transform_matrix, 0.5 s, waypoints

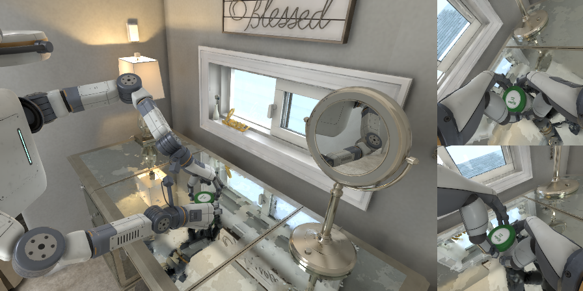R 556 166 17, 0 81 -59, 100 4 4, 54, tips 15 11 125, 23 81 125, 6 79 125, -10 43 56, -22 42 51. L 555 177 57, 0 -1 -100, -98 -21 0, 64, tips 16 -7 125, 23 -86 125, 6 -85 125, -10 -43 56, -22 -42 51. Camera 652 -512 602, -7 89 -45, 100 8 1
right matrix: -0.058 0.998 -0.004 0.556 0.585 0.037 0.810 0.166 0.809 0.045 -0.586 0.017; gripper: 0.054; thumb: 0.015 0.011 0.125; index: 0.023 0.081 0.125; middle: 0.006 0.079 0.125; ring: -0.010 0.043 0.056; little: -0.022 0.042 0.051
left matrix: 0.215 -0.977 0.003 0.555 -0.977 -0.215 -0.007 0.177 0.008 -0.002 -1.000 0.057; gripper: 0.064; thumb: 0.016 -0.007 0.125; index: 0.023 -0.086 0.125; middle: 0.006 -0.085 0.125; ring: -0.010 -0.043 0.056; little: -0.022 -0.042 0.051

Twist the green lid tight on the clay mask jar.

right matrix: -0.054 0.999 -0.007 0.556 0.588 0.038 0.808 0.165 0.807 0.040 -0.589 0.015; gripper: 0.039; thumb: 0.017 0.048 0.116; index: 0.022 0.061 0.122; middle: 0.006 0.060 0.120; ring: -0.011 0.043 0.055; little: -0.021 0.041 0.051
left matrix: 0.566 -0.825 0.004 0.555 -0.825 -0.566 -0.006 0.178 0.007 -0.001 -1.000 0.063; gripper: 0.087; thumb: 0.015 0.004 0.123; index: 0.023 -0.097 0.125; middle: 0.006 -0.096 0.125; ring: -0.010 -0.043 0.060; little: -0.021 -0.040 0.056
